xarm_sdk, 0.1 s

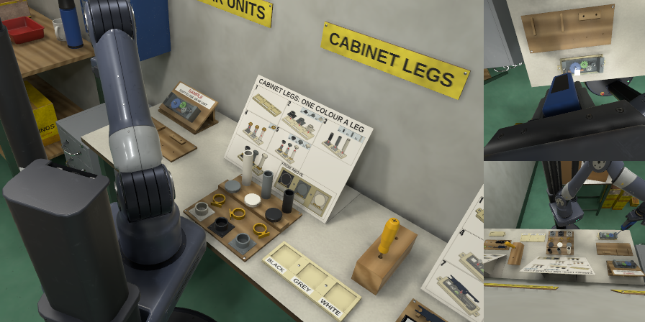R 464 346 202, -1 -1 -100, -24 -97 1, 42. Base. Camera -510 -396 877, 75 24 -62, 33 -94 4
arm.set_servo_cartesian([463.7, 346.5, 202.2, 179.2, 0.2, -14.0])
arm.set_gripper_position(323)
base.move(0.0, 0.0, 0.0)

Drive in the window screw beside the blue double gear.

arm.set_servo_cartesian([463.9, 346.4, 207.4, 179.6, 0.1, -13.4])
arm.set_gripper_position(246)
base.move(-0.1, -0.1, 0.0)
